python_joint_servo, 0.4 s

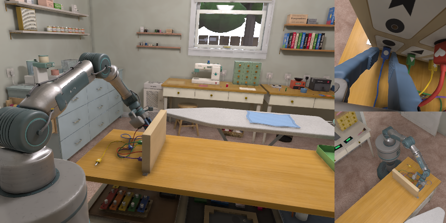R joints 32 63 68 -45 54 -68, 555 -499 839, -24 -52 -82, -90 43 -1, 28. Torso joints 184. Base. Camera -684 -257 1382, 92 -24 -30, -24 -97 4
arm.servo_j([0.564, 1.096, 1.186, -0.783, 0.937, -1.180])
arm.gripper.move(0.028)
torso.move(0.184)
base.move(0.000, 0.000, 0.000)

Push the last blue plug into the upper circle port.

arm.servo_j([0.529, 0.976, 1.259, -0.683, 0.969, -1.235])
